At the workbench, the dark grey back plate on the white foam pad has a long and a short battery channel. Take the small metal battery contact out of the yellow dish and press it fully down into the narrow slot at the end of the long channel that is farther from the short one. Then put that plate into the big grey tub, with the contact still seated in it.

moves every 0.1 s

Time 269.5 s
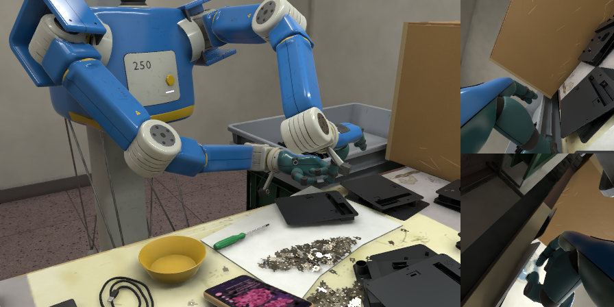C519 R548590464518497402598488518005t518532607i518562608m506543574e454568458 L561579464522583551431551448096t515512623i521396625m504394625e524505495

hold
hold
hold
hold
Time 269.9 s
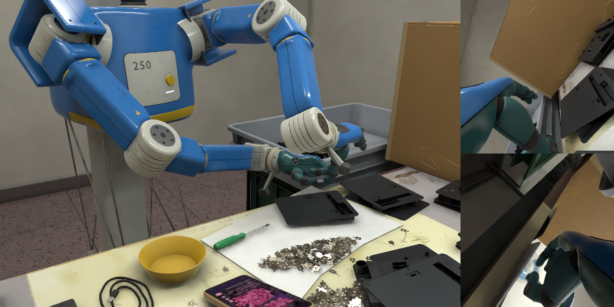C519 R548590464518497402598488518005t518532607i518562608m506543574e454568458 L561579464522583551431551448096t515512623i521396625m504394625e524505495

hold
hold
hold
hold
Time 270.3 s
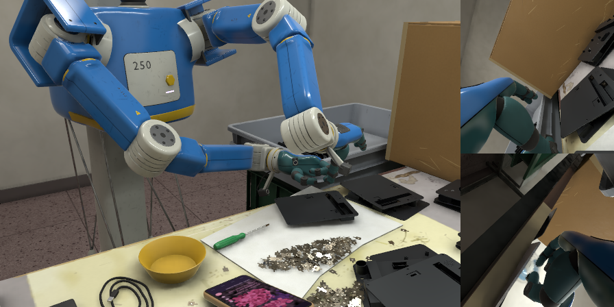C519 R548590464518497402598488518005t518532607i518562608m506543574e454568458 L561579464522583551431551448096t515512623i521396625m504394625e524505495

hold
hold
hold
hold
